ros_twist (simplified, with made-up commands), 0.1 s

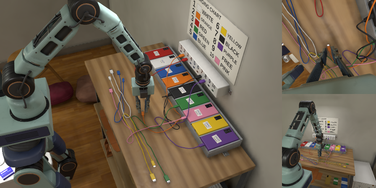R 499 28 42, 1 4 -100, 98 -18 0, 19. Base. Camera 240 -873 1087, 19 68 -71, 96 -28 -1

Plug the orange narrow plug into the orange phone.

twist: {linear: {x: 0.000, y: 0.003, z: -0.066}, angular: {x: 0.00, y: 0.00, z: 0.00}}
gripper: {position: 0.019}
cmd_vel: {linear: {x: 0.000, y: 0.000}, angular: {z: 0.00}}
